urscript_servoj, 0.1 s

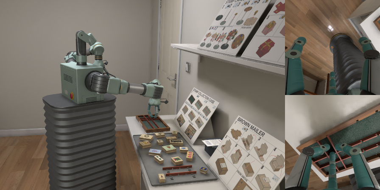R joints 77 11 -86 69 -138 109 10, 570 -50 862, -2 -4 -100, -97 -22 3, 17, tips 0 -17 147, 14 8 147, -14 8 147. L joints 110 73 -78 134 -115 137 -27, 303 332 1114, 0 -1 -100, 76 -65 0, 142, tips 0 82 147, 71 -41 147, -71 -41 147. Torso joints 377. Base. Camera -599 -1502 1507, 57 78 -25, 81 -58 2
servoj([1.3455, 0.2002, -1.4982, 1.2057, -2.4053, 1.8947, 0.1693]) # right
rq_move(225) # right
set_thumb([0.000, -0.017, 0.147]) # right
set_index([0.014, 0.008, 0.147]) # right
set_middle([-0.014, 0.008, 0.147]) # right
servoj([1.9207, 1.2709, -1.3587, 2.3304, -2.0117, 2.3951, -0.4654]) # left
rq_move(0) # left
set_thumb([0.000, 0.082, 0.147]) # left
set_index([0.071, -0.041, 0.147]) # left
set_middle([-0.071, -0.041, 0.147]) # left
set_torso([0.377])
set_base([0.000, 0.000, 0.0000])

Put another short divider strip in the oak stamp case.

servoj([1.3744, 0.3049, -1.4694, 1.3726, -2.4186, 1.9787, 0.2329]) # right
rq_move(221) # right
set_thumb([0.000, -0.018, 0.147]) # right
set_index([0.015, 0.009, 0.147]) # right
set_middle([-0.015, 0.009, 0.147]) # right
servoj([1.9253, 1.2678, -1.3575, 2.3290, -2.0105, 2.4003, -0.4659]) # left
set_torso([0.376])
